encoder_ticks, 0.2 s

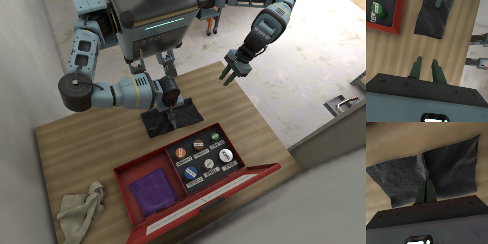R joints 120 29 -107 116 -95 75 92, 418 -95 853, 1 1 -100, -10 -100 -1, 2. L joints 130 56 -98 121 110 -67 -29, 429 161 988, -1 -42 -91, -100 0 1, 26. Torso joints 404. Base. Camera 838 -279 1690, -38 24 -89, 44 90 5
3410,2383,835,3364,968,2898,3096,2,3531,2687,930,3422,3300,1288,1722,26,404,0,0,2048

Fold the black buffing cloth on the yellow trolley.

3398,2381,828,3359,954,2890,3097,1,3531,2687,930,3422,3300,1289,1722,26,404,0,0,2048
